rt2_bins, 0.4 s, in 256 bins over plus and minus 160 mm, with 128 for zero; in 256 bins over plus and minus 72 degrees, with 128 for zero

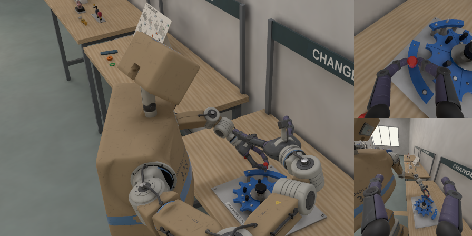R 320 -86 638, -29 95 -7, 96 29 2, 126, tips 0 -74 146, 0 74 147. L 419 409 94, 70 -32 -64, -41 -91 0, 16, tips 0 15 146, 0 -17 146. Base. Camera 144 -1128 1365, -4 84 -55, 100 0 -7

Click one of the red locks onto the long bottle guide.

0 128 128 128 128 128 128 0 128 128 128 128 128 128 128 128 121 128 128 128 254 128 128 128 128 128 128 128 128 128
